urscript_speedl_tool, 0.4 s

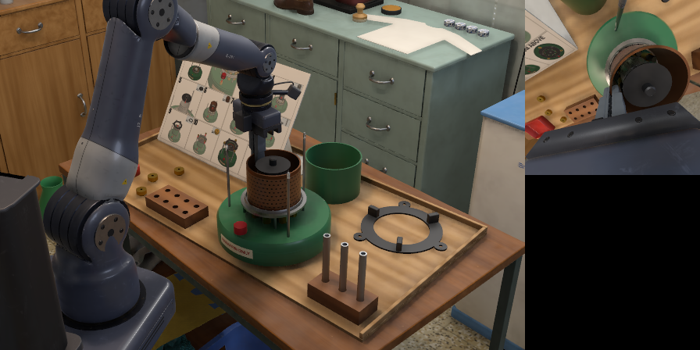R -23 765 1369, 0 100 0, 60 0 -80, 3. Base. Camera 946, -1 51 86, 100 2 0

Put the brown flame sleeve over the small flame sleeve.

speedl(in_tool([0.000, 0.000, 0.003, 0.00, 0.00, 0.02]), a=5)
rq_move(213)
set_base([0.000, 0.000, 0.000])
